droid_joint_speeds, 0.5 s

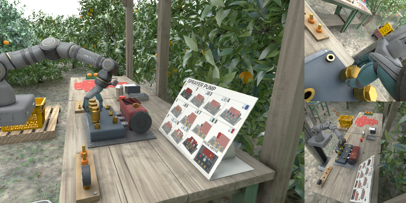R joints -12 65 -57 66 30 95 136, 471 -178 118, 12 0 -99, -99 -10 -12, 37, tips 12 13 105, 20 62 106, 4 62 105. Torso joints 588. Base. Camera 396 -1092 412, 35 90 -27, 93 -36 3

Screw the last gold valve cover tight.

[0.13, 0.02, 0.03, -0.08, 0.21, 0.13, 0.47, 0.73, -0.003, -0.001, -0.002, 0.000, 0.000, 0.000, 0.000, 0.000, 0.000, 0.000, 0.000, 0.000, 0.000]
